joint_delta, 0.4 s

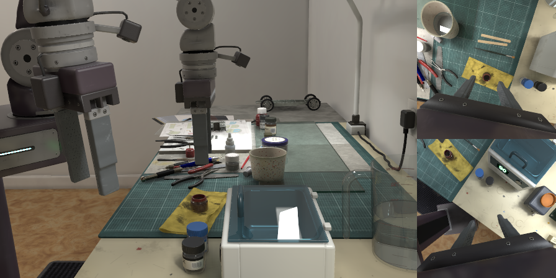R joints -41 37 80 4 60 -56, 400 112 170, -2 9 -100, 100 9 -1, 60. L joints 46 20 126 1 34 -2, 278 391 118, 0 1 -100, 71 -71 0, 60. Torso joints 566. Camera 891 -99 345, -75 62 -25, 64 76 -4

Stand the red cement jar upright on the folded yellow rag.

L511452398497652492500
